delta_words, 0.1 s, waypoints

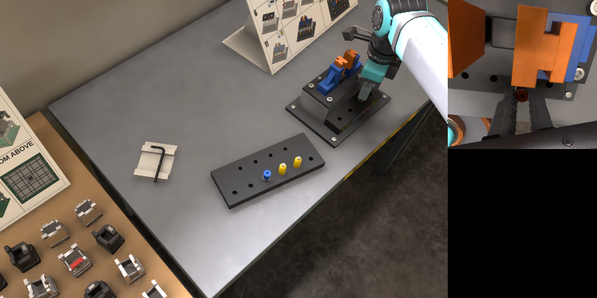R 345 747 649, 0 100 0, 47 0 88, 15. Camera 823, 0 84 54, 100 0 0

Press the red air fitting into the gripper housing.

R down 9 close 15
